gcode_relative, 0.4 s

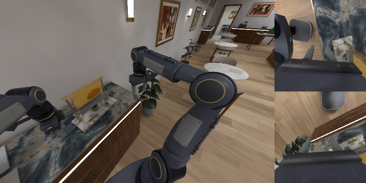R 412 -289 317, 0 0 -100, 0 100 0, 66. L 422 149 253, 0 0 -100, 99 10 0, 42. Base. Camera 44 -45 687, 65 -40 -65, -53 -85 0

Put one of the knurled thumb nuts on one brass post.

T1 G91 G1 X0.2 Y-0.4 Z-0.2
T2 G91 G1 X0.2 Y-0.4 Z0.0
M100 (base) -58.4 115.2 -9.5
